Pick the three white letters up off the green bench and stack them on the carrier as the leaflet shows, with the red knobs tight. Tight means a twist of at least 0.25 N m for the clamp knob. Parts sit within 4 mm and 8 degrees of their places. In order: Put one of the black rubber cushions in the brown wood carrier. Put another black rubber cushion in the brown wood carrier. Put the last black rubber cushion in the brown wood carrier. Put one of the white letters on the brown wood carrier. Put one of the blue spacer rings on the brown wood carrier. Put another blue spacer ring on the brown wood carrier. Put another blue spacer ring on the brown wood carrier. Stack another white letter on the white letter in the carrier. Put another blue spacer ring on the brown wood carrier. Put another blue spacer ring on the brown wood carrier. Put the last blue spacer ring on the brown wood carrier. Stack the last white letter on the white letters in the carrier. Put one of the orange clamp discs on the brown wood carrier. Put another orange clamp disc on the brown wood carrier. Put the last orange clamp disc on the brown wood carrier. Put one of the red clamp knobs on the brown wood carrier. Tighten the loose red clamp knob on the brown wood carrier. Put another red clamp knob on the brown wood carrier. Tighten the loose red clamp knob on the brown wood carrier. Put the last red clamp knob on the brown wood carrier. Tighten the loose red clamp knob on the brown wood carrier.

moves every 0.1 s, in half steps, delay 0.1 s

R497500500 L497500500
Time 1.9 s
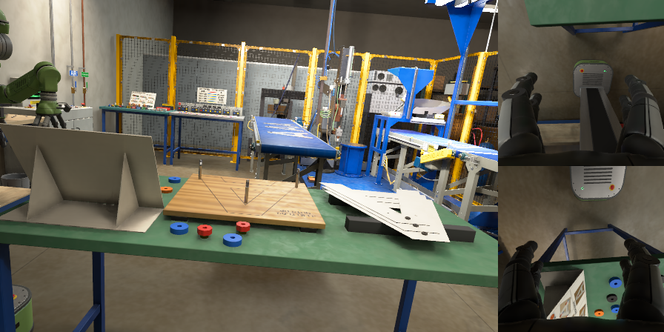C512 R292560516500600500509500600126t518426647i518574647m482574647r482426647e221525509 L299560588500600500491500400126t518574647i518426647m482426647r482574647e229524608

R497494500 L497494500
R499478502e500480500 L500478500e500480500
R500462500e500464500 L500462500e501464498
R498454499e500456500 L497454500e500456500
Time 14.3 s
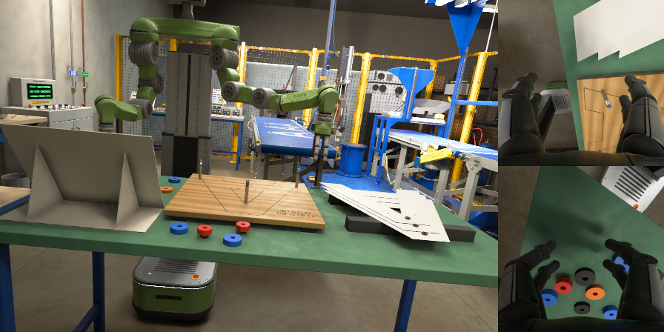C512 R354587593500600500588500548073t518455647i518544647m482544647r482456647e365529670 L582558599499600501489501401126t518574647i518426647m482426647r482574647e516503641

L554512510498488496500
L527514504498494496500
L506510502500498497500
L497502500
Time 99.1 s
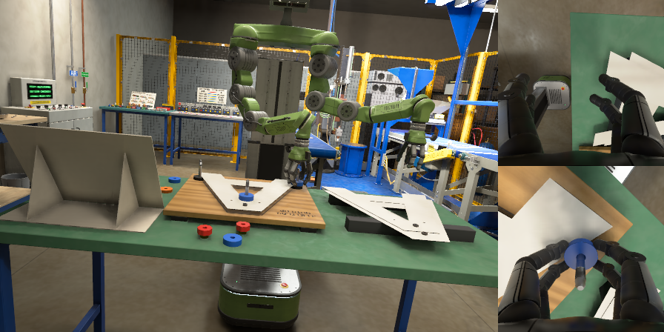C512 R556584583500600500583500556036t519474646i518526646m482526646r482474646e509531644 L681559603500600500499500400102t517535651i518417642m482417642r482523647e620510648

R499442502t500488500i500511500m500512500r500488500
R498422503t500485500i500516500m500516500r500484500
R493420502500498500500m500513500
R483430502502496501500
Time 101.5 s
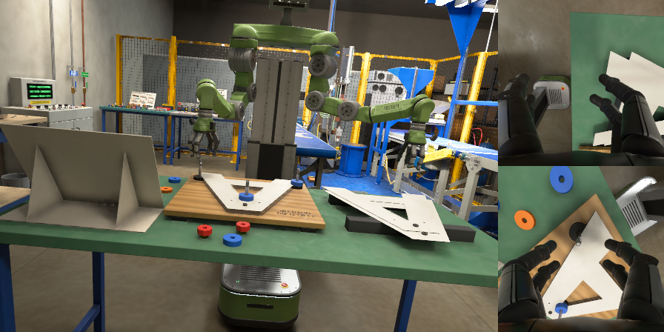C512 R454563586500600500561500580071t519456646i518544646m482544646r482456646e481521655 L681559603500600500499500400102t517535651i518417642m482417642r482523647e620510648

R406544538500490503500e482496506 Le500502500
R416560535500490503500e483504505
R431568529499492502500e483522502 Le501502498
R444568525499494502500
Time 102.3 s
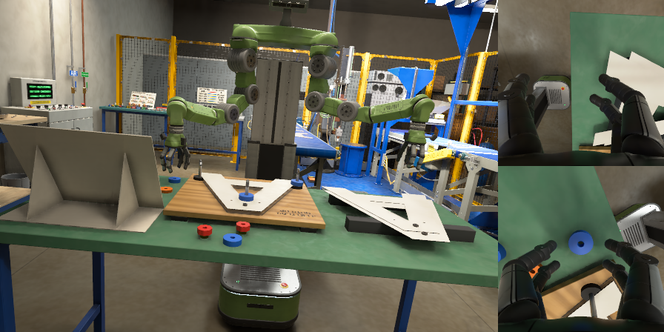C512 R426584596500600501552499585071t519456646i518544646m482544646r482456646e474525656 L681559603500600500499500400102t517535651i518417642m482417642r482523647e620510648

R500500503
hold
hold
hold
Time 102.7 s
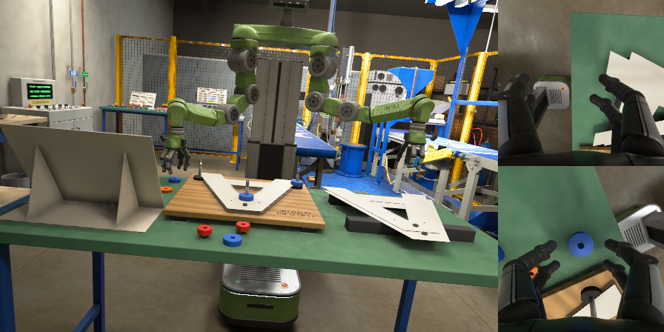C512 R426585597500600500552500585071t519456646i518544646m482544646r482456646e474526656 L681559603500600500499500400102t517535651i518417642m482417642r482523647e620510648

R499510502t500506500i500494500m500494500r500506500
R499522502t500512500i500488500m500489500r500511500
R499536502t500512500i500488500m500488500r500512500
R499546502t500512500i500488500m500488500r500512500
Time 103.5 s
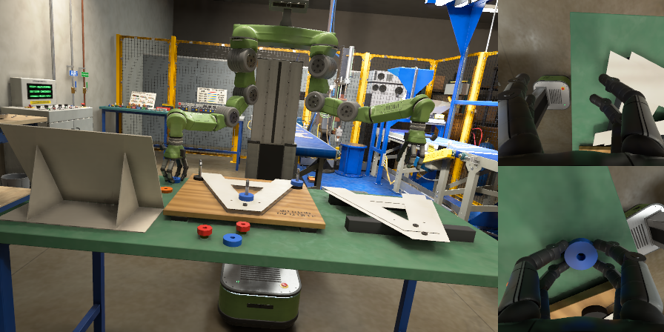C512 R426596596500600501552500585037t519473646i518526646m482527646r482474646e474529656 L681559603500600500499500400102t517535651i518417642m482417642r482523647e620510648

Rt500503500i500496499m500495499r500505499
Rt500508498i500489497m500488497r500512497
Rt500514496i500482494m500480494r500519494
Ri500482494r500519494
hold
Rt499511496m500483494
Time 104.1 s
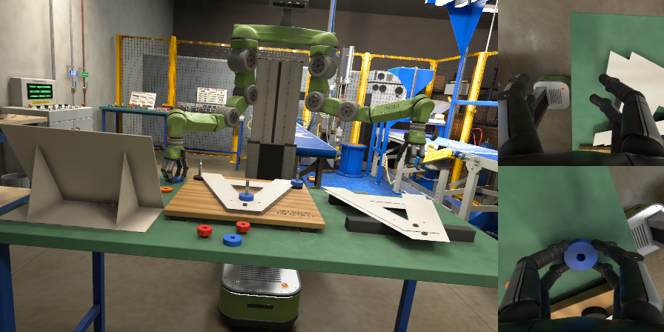C512 R426596596500600500552500585030t519477646i518523646m482523646r482477646e474529656 L681559603500600500499500400102t517535651i518417642m482417642r482523647e620510647

Ri500484495
Rm500484495
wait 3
R500502503
hold
hold
R500488503
R502470501
R504440498m500483494
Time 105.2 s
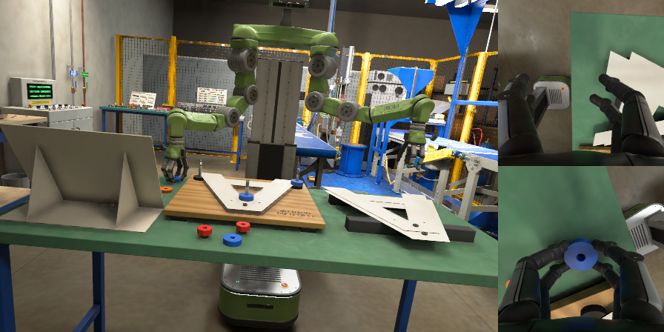C512 R426594597500600500552500585030t519477646i518523646m482523646r482477646e474529657 L681559603500600500499500400102t517535651i518417642m482417642r482523647e620510647

R514418496
R532408489
R552406480
R567412474
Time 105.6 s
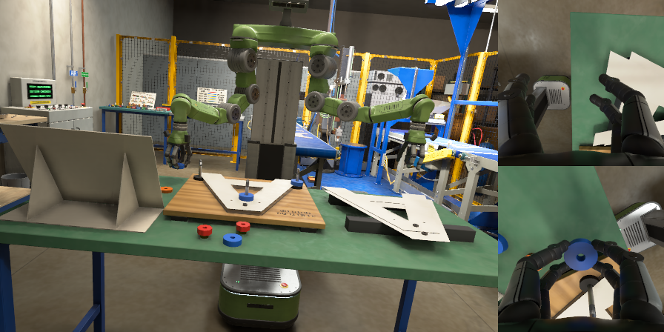C512 R431577595499600500552501585030t519477646i518523646m482523646r482477646e476525657 L681559603500600500499500400102t517535651i518417642m482417642r482523647e620510648

R575426470
R580448467500500497500
R579470468
R559492478
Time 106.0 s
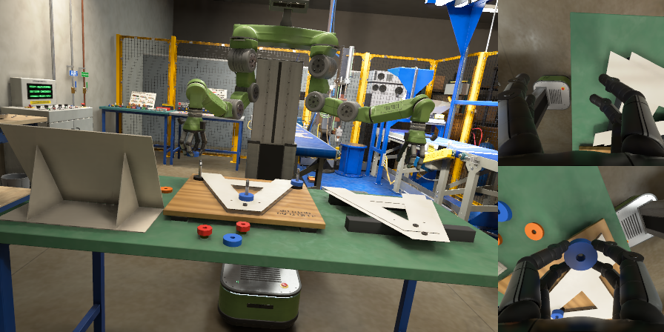C512 R448563588499600499552501585030t519477646i518523646m482523646r482477646e479519656 L681559603500600500499500400102t517535651i518417642m482417642r482523647e620510647

R536508487
R515508494
R503502500
hold
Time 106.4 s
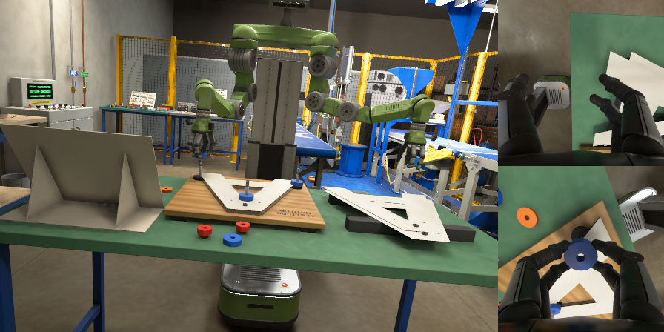C512 R455564585500600500552500585030t519477646i518523646m482523646r482477646e481520656 L681559603500600500499500400102t517535651i518417642m482417642r482523647e620510647

hold
R498514503
R498528503
R498536503
R498542503
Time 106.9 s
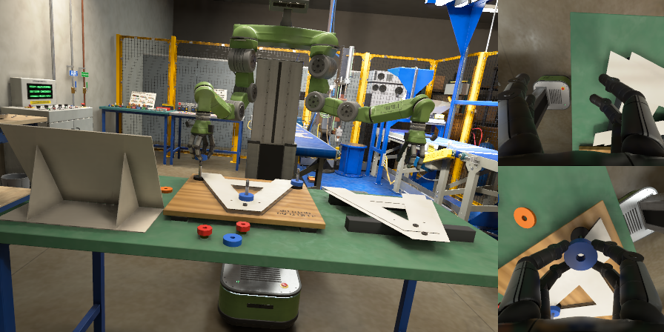C512 R455567585500600500552500585030t519477646i518523646m482523646r482477646e481521656 L681559603500600500499500400102t517535651i518417642m482417642r482523647e620510648

R498554503
R499560502
R499556502
R500544503
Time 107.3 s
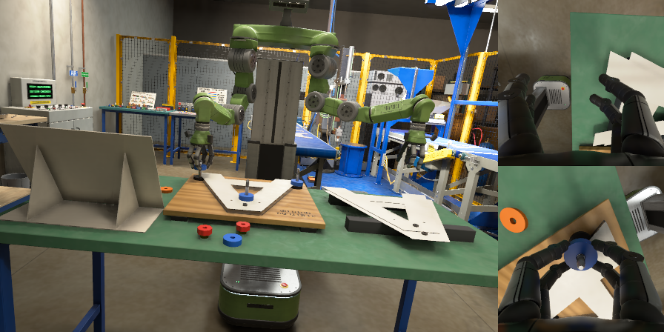C512 R454578585500600500552500585030t519477646i518523646m482523646r482477646e481526657 L681559603500600500499500400102t517535651i518417642m482417642r482523647e620510648

R500522503
R499506504
hold
hold
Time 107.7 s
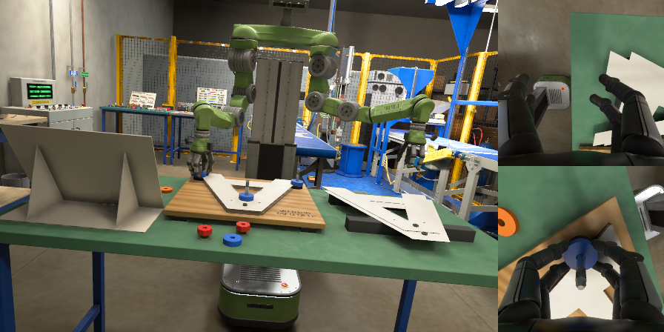C512 R455584585500600500552500585030t519477646i518523646m482523646r482477646e482528658 L681559603500600500499500400102t517535651i518417642m482417642r482523647e620510648

Lt501509497r500494500
Lt501496498
Lt501481497
Lt500481498r500497500
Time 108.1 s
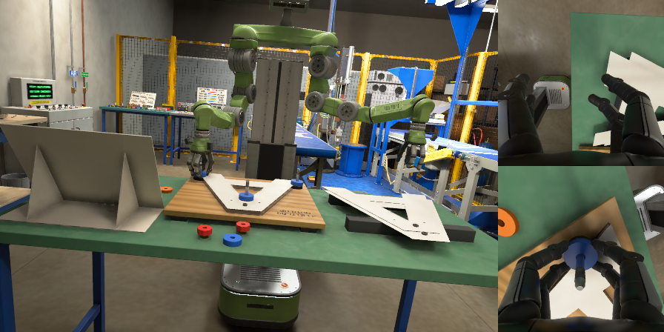C512 R455584586500600500552500585030t519477646i518523646m482523646r482477646e482529658 L681559603500600500499500400106t518539649i518417642m482417642r482519647e620510648

Lt500485498
hold
Lt500496499
Lt500499499
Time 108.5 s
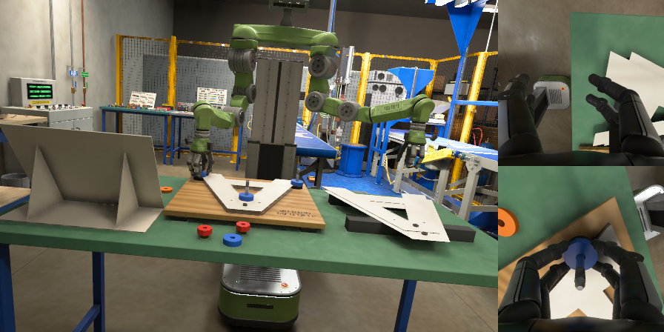C512 R455584586500600500552500585030t519477646i518523646m482523646r482477646e482529658 L681559603500600500499500400085t518517647i518417642m482417642r482516647e620510648

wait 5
L498498503
L498496503
L498496503
hold
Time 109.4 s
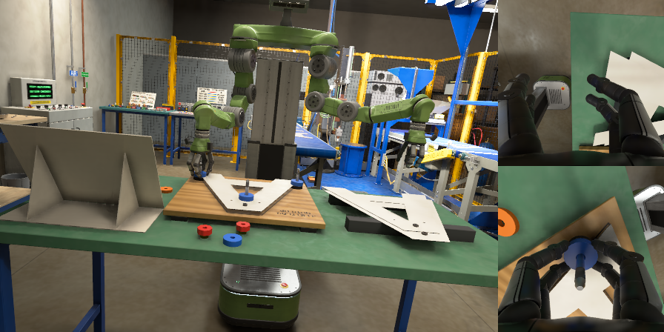C512 R455584586500600500552500585030t519477646i518523646m482523646r482477646e482529658 L681559603500600500499500400084t518516646i518417642m482417642r482516647e620510648

hold
R499502502t500508497i500487496m500487496r500514495 L491500493
Rt500503499i500496499m500496499r500505499 L479504481
Rt500499500i500501500m500501500r500499500 L463508460503500500500
R497500500t500499500r500499500 L448512443
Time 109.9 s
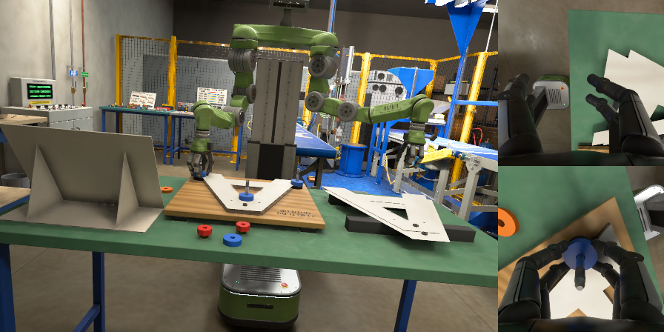C512 R455584586500600500552500585031t519476646i518523646m482523646r482476646e482529658 L679560601500600500499500400084t518516646i518417642m482417642r482516647e619510647

R497490500t500499500i500502500m500502500r500499500 L438516427503500500500
R499474502t500498500i500502500m500502500r500498500 L433516421504500498500
R499446502t500494500i500507500m500507500r500494500 L430518421506502499500
R499424502t499486500i500514500m500514500r500486500 L432516422
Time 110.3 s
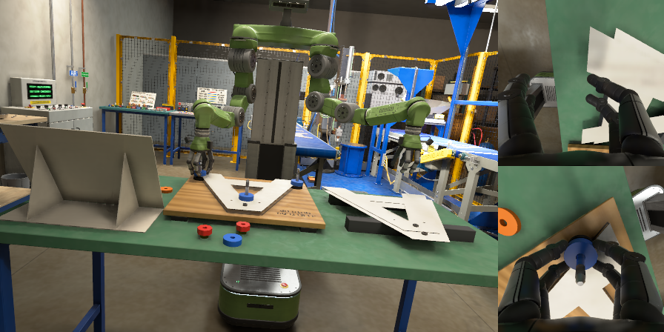C512 R455582586500600500552500585035t519474646i518525646m482525646r482474646e482528658 L667563586500600504499504400084t518516646i518417642m482417642r482516647e615512640

R495418503t499483500i500518500m500518500r500483500 L432516422503500500500
R486426504 L432518422503500500500
R464448507i500508500 L431518419503500500500
R437470508t500498500m500503500 L431518419503500500500
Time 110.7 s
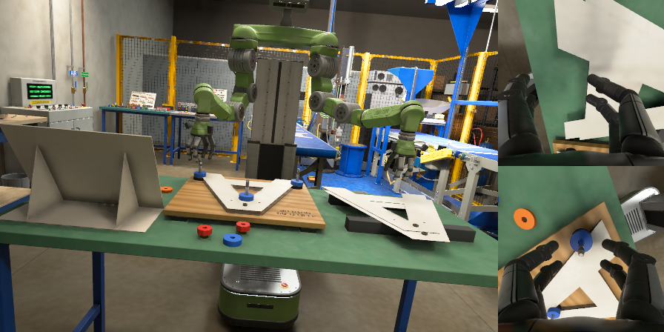C512 R453566586500600499552501585068t518457646i518542646m482542646r482458646e481521656 L653568568501600507498507400084t518516646i518417642m482417642r482516647e612511629

R414484511500498500500t500500501i500501501 L436516426503502500500
R399490514 L442516435
R394490518 L460516458500500500500
R394488518 L479516478
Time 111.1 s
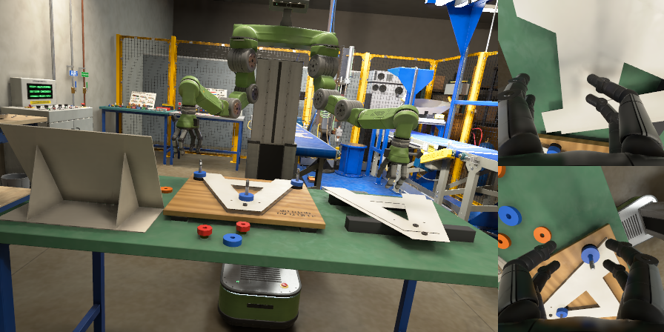C512 R437561587500600499552500586073t518456647i518545647m482544646r482456646e475518652 L639572552501599511497511401084t518516646i518417642m482417642r482516647e609508616

R395488519502498501500 L492508494
R397488517
R395490516
R395490516
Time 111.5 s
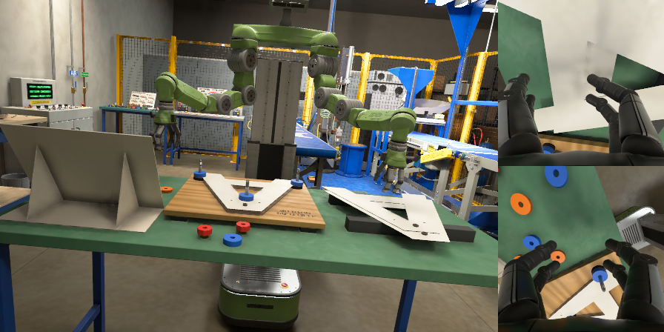C512 R414559591501600500551499586073t518456647i518545647m482544646r482456646e464513647 L636574548501599511498511401084t518516646i518417642m482417642r482516647e608508614

R395490516
R396490514498498503500
R406492515
R420496513
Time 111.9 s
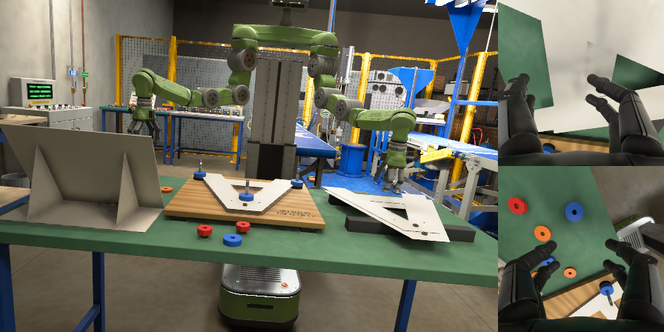C512 R391558593501600500550499586073t518456647i518545647m482544646r482456646e449508642 L636574548501599511498511401084t518516646i518417642m482417642r482516647e608508614

R447506509
R473512504
R493510502
hold
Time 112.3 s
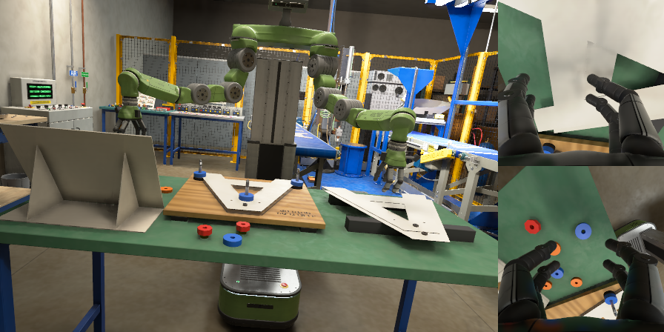C512 R378559595501600500550500587073t518456647i518545647m482544646r482456646e440505640 L636574548501599511498511401084t518516646i518417642m482417642r482516647e608508614

R502498501
hold
R502498501500500500500
hold
